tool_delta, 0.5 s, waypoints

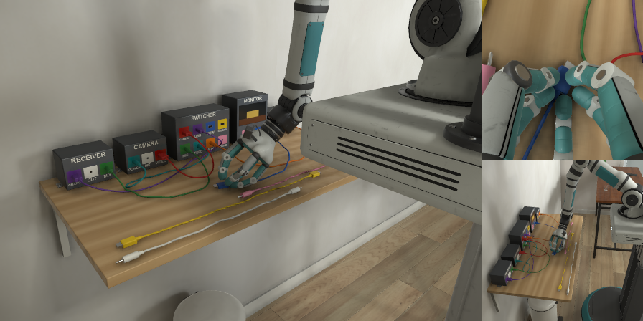R -26 395 846, -66 71 -25, -14 22 97, 19, tips 0 -18 147, 18 -5 147, 11 15 147, -8 14 145, -15 -7 146. Base. Camera 1336, 0 38 93, 100 -1 0

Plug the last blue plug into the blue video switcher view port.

R494502502500500500485t500508500i489504500m495492500r502496502l505504501 B500500500
